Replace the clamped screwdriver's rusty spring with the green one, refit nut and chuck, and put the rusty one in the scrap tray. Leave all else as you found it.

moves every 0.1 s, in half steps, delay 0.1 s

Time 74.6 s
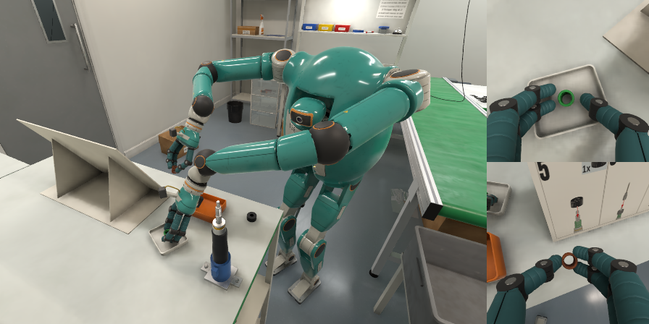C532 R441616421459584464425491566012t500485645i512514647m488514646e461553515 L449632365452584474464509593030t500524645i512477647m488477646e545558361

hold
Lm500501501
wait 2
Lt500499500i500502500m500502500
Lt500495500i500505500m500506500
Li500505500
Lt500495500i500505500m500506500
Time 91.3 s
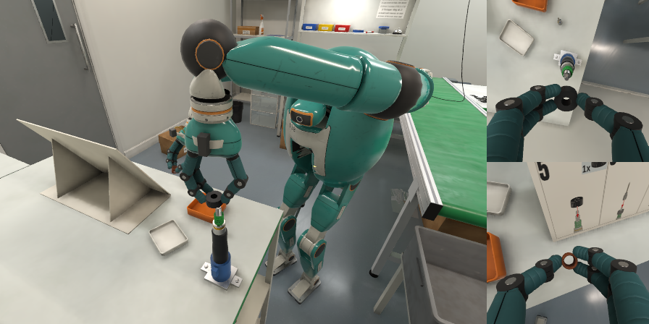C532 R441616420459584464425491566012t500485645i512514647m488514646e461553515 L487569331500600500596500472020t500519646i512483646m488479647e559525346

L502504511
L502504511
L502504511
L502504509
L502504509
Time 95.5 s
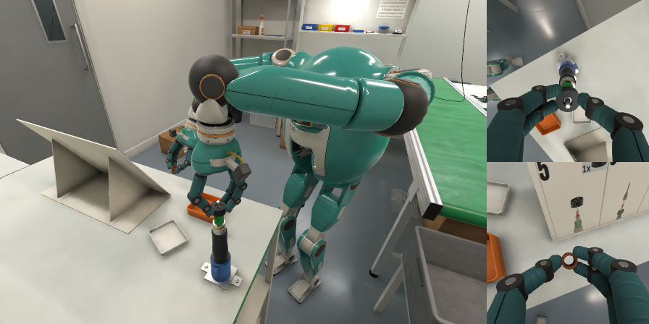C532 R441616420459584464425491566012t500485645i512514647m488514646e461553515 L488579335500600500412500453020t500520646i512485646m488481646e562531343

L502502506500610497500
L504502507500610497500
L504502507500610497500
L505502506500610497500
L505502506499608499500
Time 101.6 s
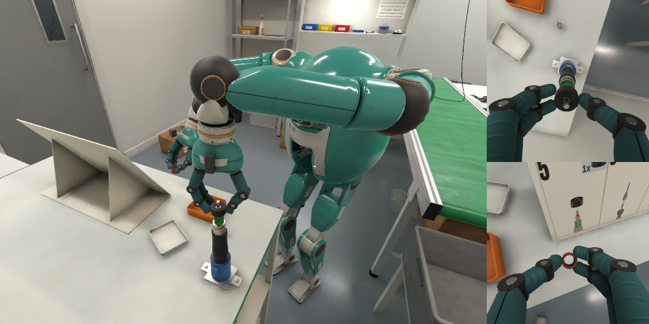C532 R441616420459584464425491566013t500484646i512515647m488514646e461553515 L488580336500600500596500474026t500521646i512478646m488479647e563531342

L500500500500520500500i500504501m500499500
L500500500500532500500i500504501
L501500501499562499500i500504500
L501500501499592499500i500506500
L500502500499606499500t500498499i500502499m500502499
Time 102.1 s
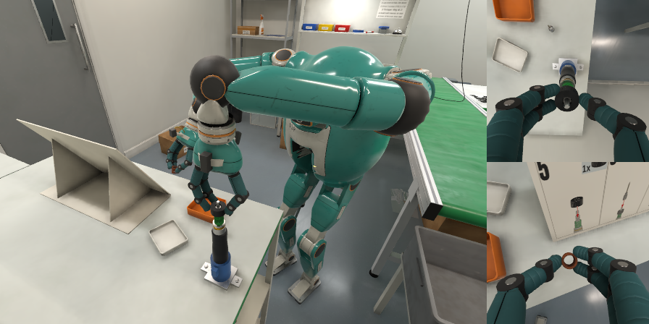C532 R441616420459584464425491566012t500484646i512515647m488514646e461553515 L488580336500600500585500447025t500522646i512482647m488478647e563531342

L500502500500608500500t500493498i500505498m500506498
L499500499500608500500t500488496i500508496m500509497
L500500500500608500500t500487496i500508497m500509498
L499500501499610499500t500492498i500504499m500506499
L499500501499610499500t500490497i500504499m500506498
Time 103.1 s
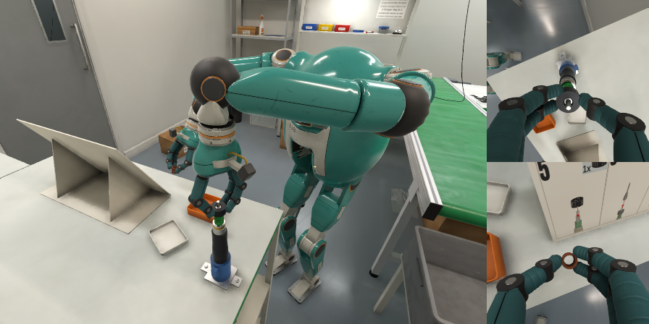C532 R441616420459584464425491566012t500484646i512515647m488514646e461553515 L488580335500600500417500445020t500521646i512486646m488481646e563531342

L501500507499608499500
L501500507500610497500
L502500509500610497500
L504500507500610500500
L504500507500610500500
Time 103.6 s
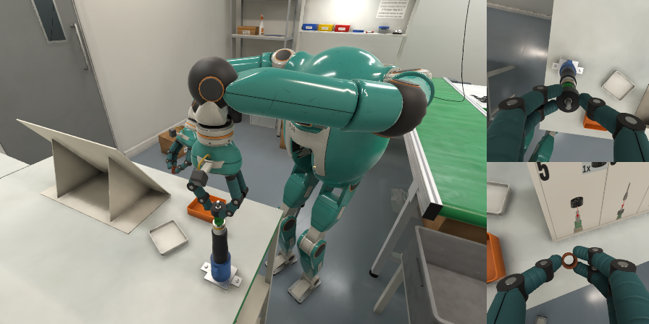C532 R441616420459584464425491566012t500484646i512515647m488514646e461553515 L487580335500600499409500541020t500521645i512486646m488481646e562531343

L505500506500608497500
L505500506500608497500
L507500505499610499500
L508500503499610499500
L508500503500608497500
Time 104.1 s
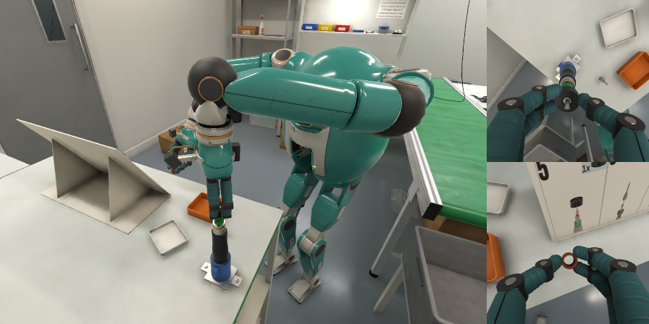C532 R441616420459584464425491566012t500484646i512515647m488514646e461553515 L487580336500600500486500599020t500520645i512485646m488480647e562532343

L507500502500608497500
L507500499499608499500t500490496i500509497m500510496
L507500499499608499500
L506500498499608499500
L506500498500600497500
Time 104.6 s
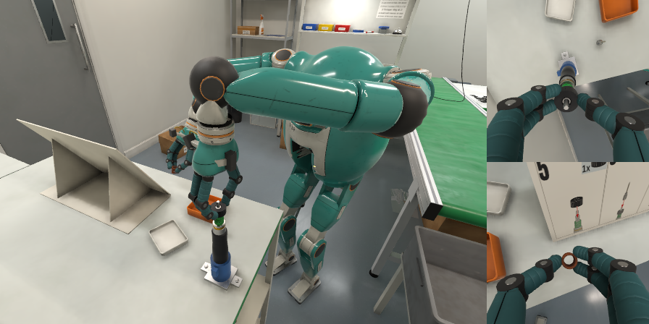C532 R441616421459584464425491566012t500484646i512515647m488514646e461553515 L487580336500600500576501565020t500519645i512484647m488479647e562532342

L504500496500564497500
L503500497
hold
hold
L503500497500494500500t500495499i500504499m500505499
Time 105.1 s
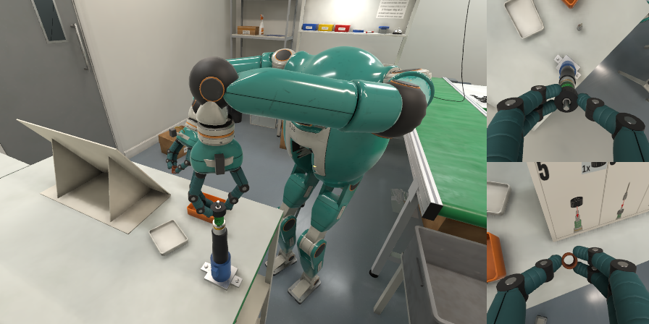C532 R441616421459584464425491566012t500484646i512515647m488514646e461553515 L488580336500600500598500521020t500519645i512484646m488480646e562532343

L503500497500490500500t500499500i500501500m500501500
L503500497500478500500t500502500i500498500m500499500
L503500497500462500500t500503500i500497500m500497500
L503500497500432500500t500504500i500496500m500497500
L503500497500404500500t500504500i500492500m500496500
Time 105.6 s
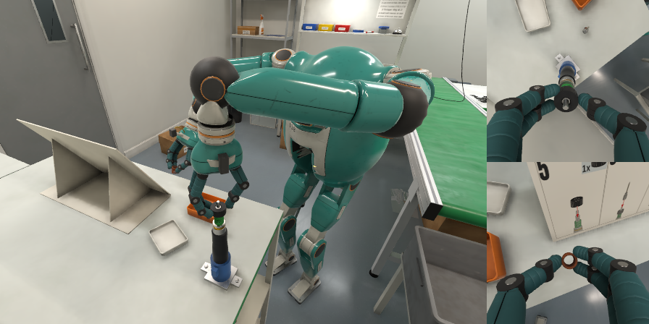C532 R441616421459584464425491566012t500484646i512515647m488514646e461553515 L488580336500600500591500542026t500522645i512481647m488477647e562532342

L502500496500392500500t500503500i500492500m500498500
L500500497500390500500t500502500i500493499
L500500500500390500500i500497500
L501500501500390500500t500501500i500501500
L500500500501392501500
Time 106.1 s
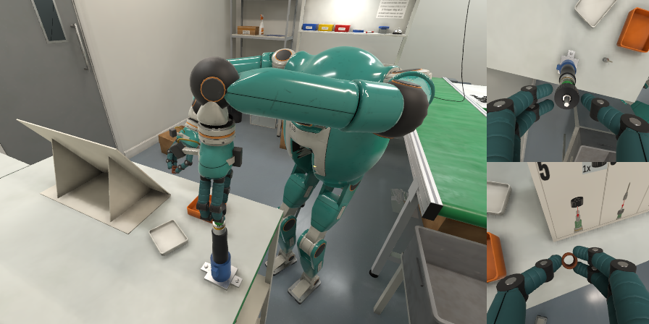C532 R441616420459584464425491566012t500484646i512515647m488514646e461553515 L488580336501600500515500599035t500526645i512473646m488474647e562532342

L500500500501392501500
L500500500501392501500
L500500500500390500500
L500500500500390500500
L499500501500392500500
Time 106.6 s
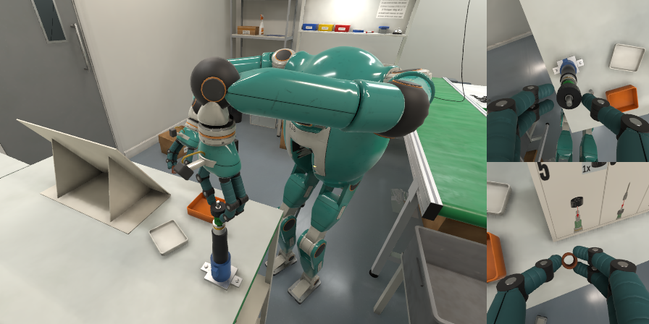C532 R441616420459584464425491566012t500484646i512515647m488514646e461553515 L488580336500600500424500565034t500526645i512475647m488474647e563532342

L500500500501392501500
L500500500501392501500
L500500500500392500500
L500500500500392500500
L500500500500390500500
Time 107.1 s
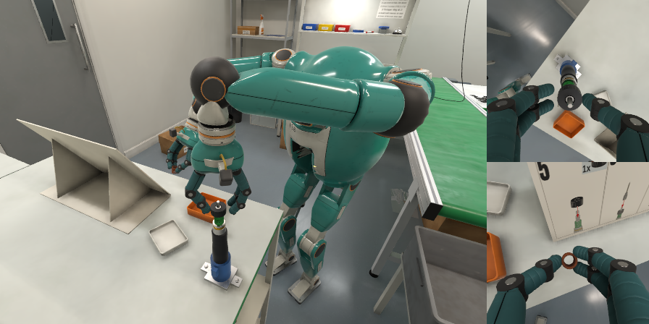C532 R441616420459584464425491566012t500484646i512515647m488514646e461553515 L488580336500600500404500471035t500526645i512475647m488474647e563531342

L500500500501390501500
L500500500501390501500
L500500500501392501500
L500500500500392500500
L500500500500392500500
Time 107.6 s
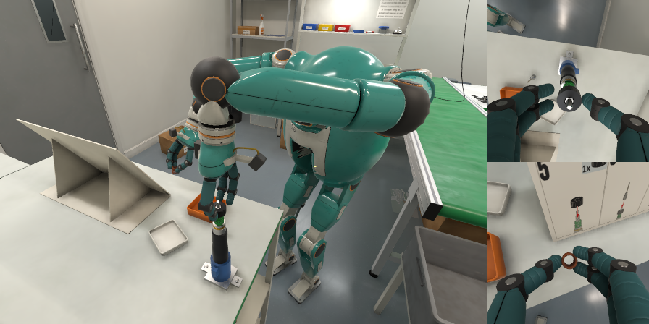C532 R441616420459584464425491566012t500484646i512515647m488514646e461553515 L488580336500600500474500403035t500526645i512475647m488474647e563531342

L500500500501390501500
L500500500501392501500
L501500499503392500500
L501500501503390500500
L500500500500390500500
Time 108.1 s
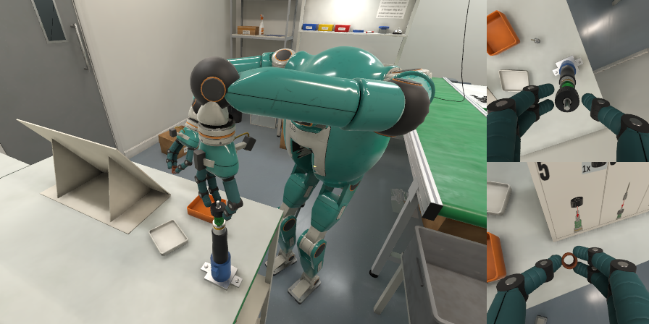C532 R441616420459584464425491566012t500484646i512515647m488514646e461553515 L488580336500600500568500427035t500526645i512475647m488474647e563531342

L500500500500400500500
L500500500500436500500
hold
hold
hold
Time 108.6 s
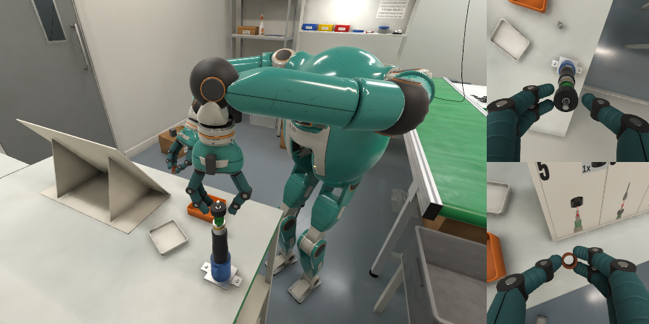C532 R441616420459584464425491566012t500484646i512515647m488514646e461553515 L488580336501600500597499477035t500526645i512475647m488474647e562531343

Lt500496500i500505500m500505500
L500500500500504500500
L500500500500506500500t500496500i500505500m500505500
L500500500500506500500t500496500i500505500m500506500
L500500500500506500500t500496500i500505500m500501500
L500500500500510500500t500496500i500505500
L501500501500518500500t500499500i500501500m500503499
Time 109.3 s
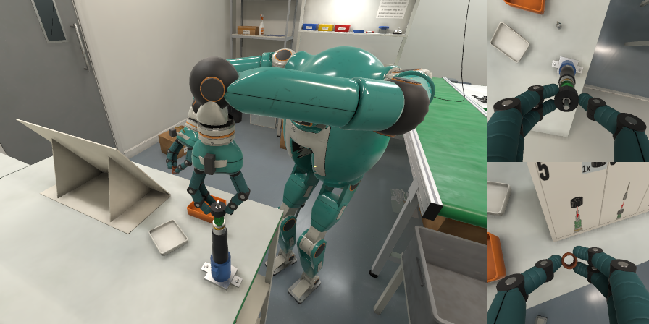C532 R441616420459584464425491566012t500484646i512515647m488514646e461553515 L488580336500600500596499473024t500521645i512481647m488479647e562531343

L501500501500532500500t500496498i500504498m500507498
L500500500500564500500t500492497i500506497m500510497
L500500500500592500500
L500500500500604500500i500504499
L500500500499608499500
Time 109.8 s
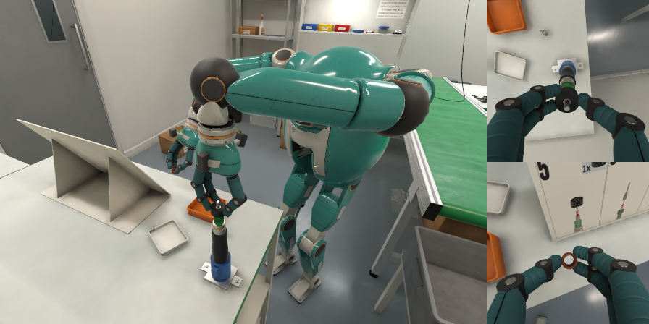C532 R441616420459584464425491566012t500484646i512515647m488514646e461553515 L488580336500600500574500433021t500520645i512484646m488480647e563531342

L500500500499610499500
L499500501500610500500
L499500501500608500500t500491497
L500500503500608500500t500489497i500504499m500508498
L498500504499608499500t500488496i500505498m500509497
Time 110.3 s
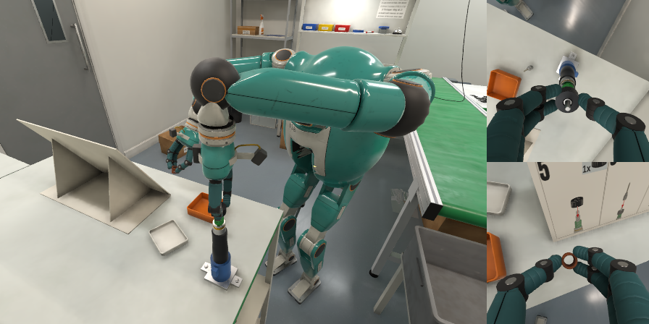C532 R441616420459584464425491566012t500484646i512515647m488514646e461553515 L488580335500600500483500401021t500520645i512484646m488481647e563531342

L498500504499610499500m500509497
L500500506500610500500t500487495
L500500506500610500500t500488495
L501500507499610499500
L501500507499610499500
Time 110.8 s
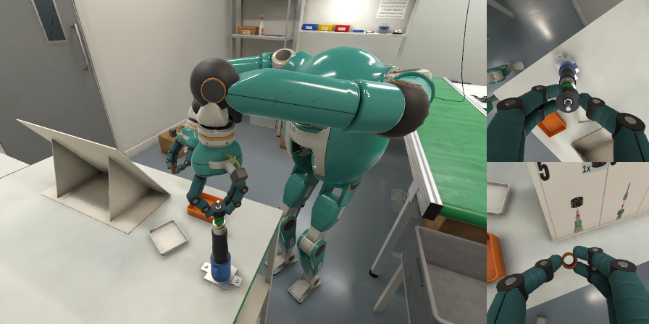C532 R441616420459584464425491566012t500484646i512515647m488514646e461553515 L488580335500600500408500462020t500521645i512485646m488481646e563531342

L502500506500608497500
L504498507500608497500
L504498507501610499500
L505500506500610500500
L505500506499610499500
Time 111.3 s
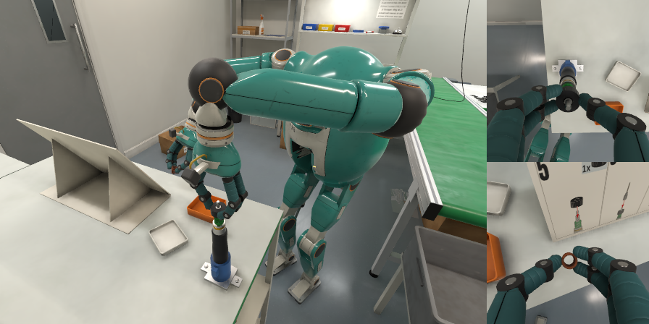C532 R441616420459584464425491566012t500484646i512515647m488514646e461553515 L487580335500600500418500558021t500521645i512485646m488482646e562532343

L507498505499608499500
L507498505500608497500
L508500503500610497500
L507500502499608499500
L508500501499608499500
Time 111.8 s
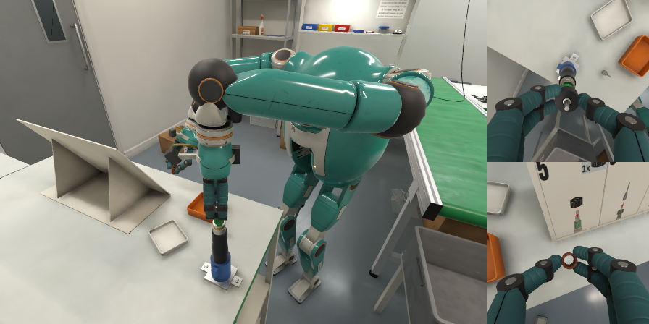C532 R441616420459584464425491566012t500484646i512515647m488514646e461553515 L487580336500600500506500600020t500520645i512484646m488480647e562532343

L507498499499608499500
L507498499499608499500
L506500498499608499500i500507498m500512496
L504500496499600499500
L504498496499564499500
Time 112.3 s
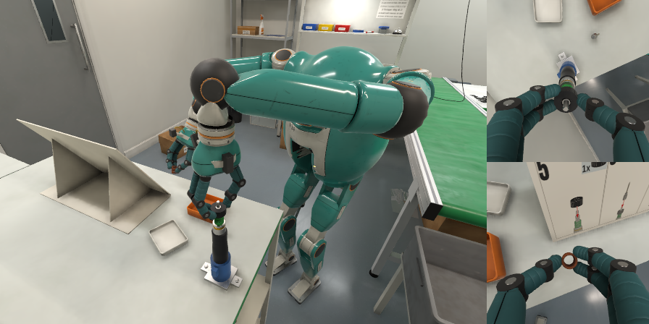C532 R441616420459584464425491566012t500484646i512515647m488514646e461553515 L488581336500600500587500549020t500519644i512483646m488480647e563532342

hold
hold
hold
L503498497500496500500t500495498i500503499m500506498
L503498497500490500500t500501500i500501500m500501500
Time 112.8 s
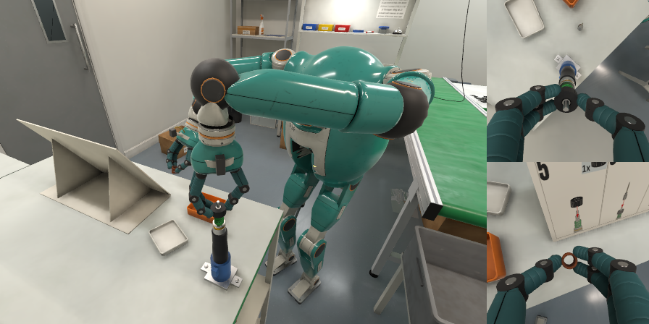C532 R441616421459584464425491566012t500484646i512515647m488514646e461553515 L488581336500600500597500522020t500519644i512483646m488479647e563532342

L503498497500478500500t500502500i500498500m500499500
L503500497500462500500t500503500i500497500m500498500
L502500496501432499500t500504500i500496500m500497500
L502500496501404499500t500503500i500496500m500497500
L501500499500392500500
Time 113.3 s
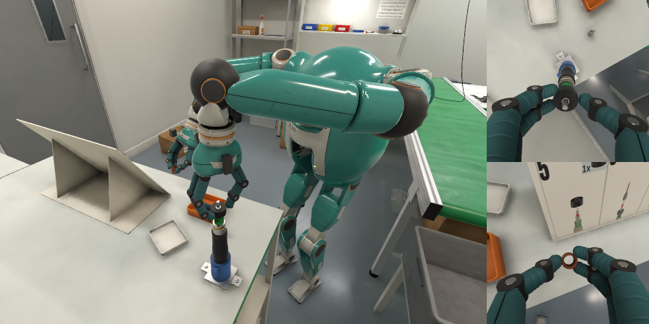C532 R441616421459584464425491566012t500484646i512515647m488514646e461553515 L488580336500600500582500558028t500523645i512479646m488476647e562532342

L500500500499392501500
L500500500500392500500i500498500
L499498501501392501500
L499498501501392501500t500501500
L500500500501392501500i500499500
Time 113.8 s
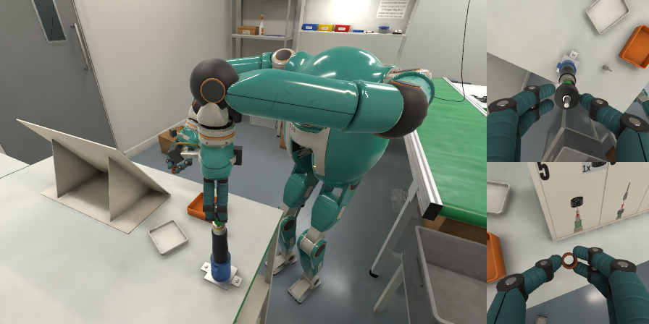C532 R441616420459584464425491566012t500484646i512515647m488514646e461553515 L488580336500600500495500600032t500524645i512476646m488474647e562532342

L500500500500390500500t500502501i500499500
L500500500500392500500i500499500
L500500500500392500500
L500500500501392501500t500501500
L500500500501392501500
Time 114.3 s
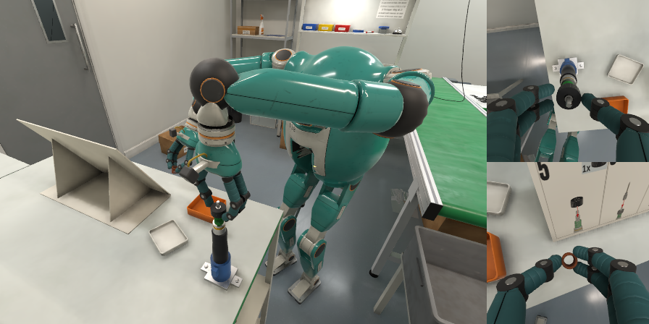C532 R441616421459584464425491566012t500484646i512515647m488514646e461553515 L488580336500600500413500549034t500526645i512475646m488474647e562532342

L500500500500392500500
L500500500500390500500
L500500500500392500500
L500500500501392501500
L501500501501392501500
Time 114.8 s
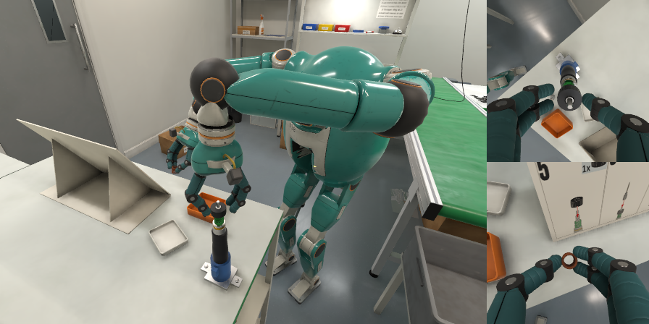C532 R441616421459584464425491566012t500484646i512515647m488514646e461553515 L488580336500600500412500452035t500527645i512475646m488474647e562531342

L503500500500390500500
L501500499500390500500
L500500500501392501500
L500500500501392501500
L500500500501392501500
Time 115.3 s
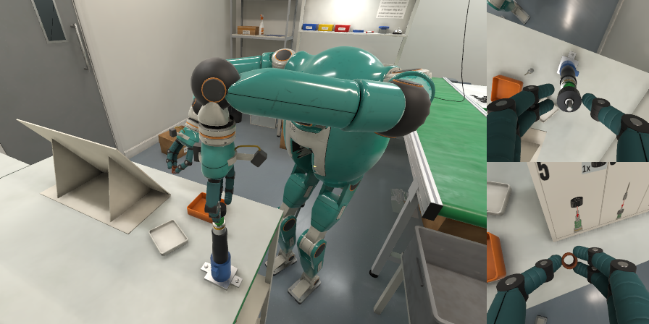C532 R441616421459584464425491566012t500484646i512515647m488514646e461553515 L488580336500600500494500400035t500527645i512475646m488474647e563531342

L500500500501392501500
L500500500501392499500
L500500500501392499500
L499500501501392501500
L500500500500398503500
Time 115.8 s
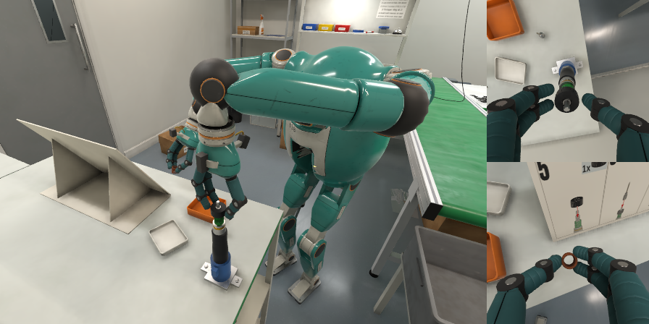C532 R441616421459584464425491566012t500484646i512515647m488514646e461553515 L488580336501600500581499441035t500527645i512475646m488474647e562531342

L501500499500436500500
Ri500496498m500498499 L500500500500476500500
hold
hold
L501500499500504500500t500496500i500504500m500506499
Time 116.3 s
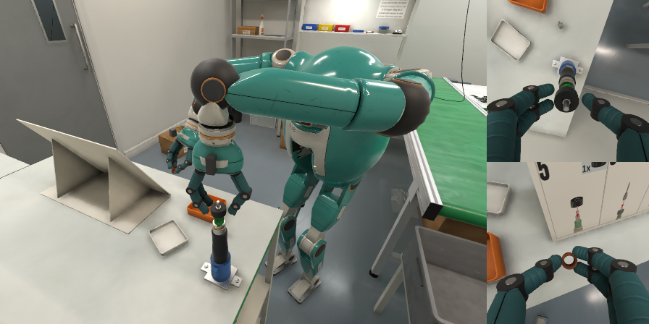C532 R441616421459584464425491566012t500484646i512514646m488514646e461553515 L488580336500600500597500477035t500527645i512475646m488474647e563531342

Li500505500
Ri500497499m500496499 L500500500500504500500t500496500m500506499
L500500500500506500500t500496500i500505500m500501500
L500500500500508500500t500496500i500505500
L500500500500510500500t500496500
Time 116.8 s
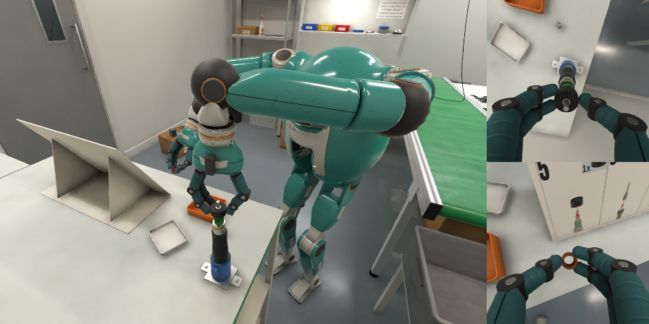C532 R441616420459584464425491566012t500484646i512514646m488514646e461553515 L488580336500600500596500473025t500522645i512480646m488478647e563531342

L500500500500518500500t500498500i500499500
Rt500505499 L500500500500532500500t500497499i500503499m500504499
L500500500500564500500t500492497i500506498m500508498
Rt500505498 L500500500499592499500t500489496i500509497m500511497
L500500500499604499500t500489496m500509497
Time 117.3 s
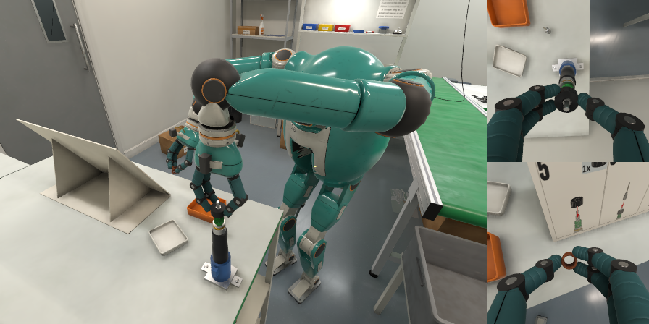C532 R441616420459584464425491566012t500485646i512514646m488514647e461553515 L488581336500600500579500439021t500520645i512483646m488479647e563531342

L500500500499608499500t500492497i500505498m500507498
Rt500505498i500496499 L499500501500610500500i500504499
L499498501500610500500
Rm500496498 L500498503499608499500t500491497
L500500503499608499500t500489497i500505499m500507498
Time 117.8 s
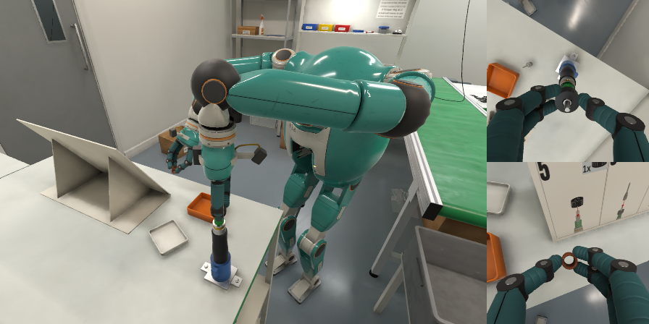C532 R441616420459584464425491566012t500485645i512514646m488514647e461553515 L488581335500600500492500400021t500520645i512484646m488480646e563531342

L498500504499610499500t500488496i500506498m500508498
L500500506500610500500t500487495
L500500506500608500500
L500500506499610499500
L501500507499610499500
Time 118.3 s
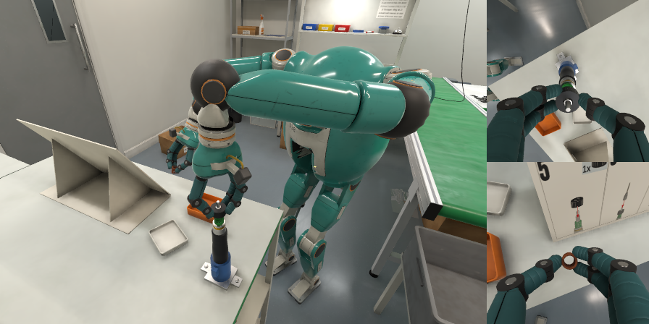C532 R441616420459584464425491566012t500485645i512514646m488514646e461553515 L488581335500600500412500453020t500521645i512485646m488481646e563532342

L502500506500610497500
L502500506500610497500
L504500507499610499500
L504500507500608500500
L505500506500608497500
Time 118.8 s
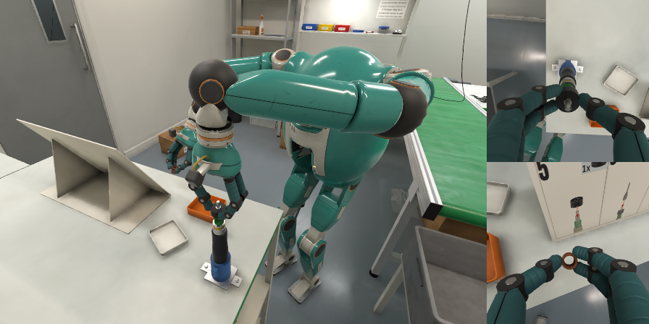C532 R441616420459584464425491566012t500485645i512514646m488514646e461553515 L487581335500600499414500550020t500521645i512485646m488481646e562532342

L505500506500610497500
L507500505499610499500
L508500503499608499500
L508500503499608499500
L508500501500608497500
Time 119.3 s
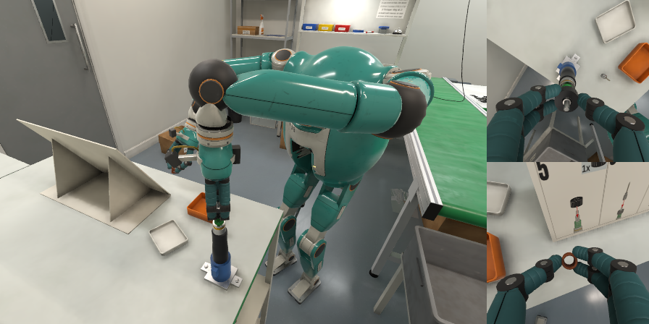C532 R441616420459584464425491566012t500485645i512514646m488514646e461553515 L487581336500600500497500600020t500519645i512484646m488480647e562532342

L507500499500608497500t500489496m500510497
L507500499499608499500
L506500498499608499500
L506500498499608499500
L506500498499602499500
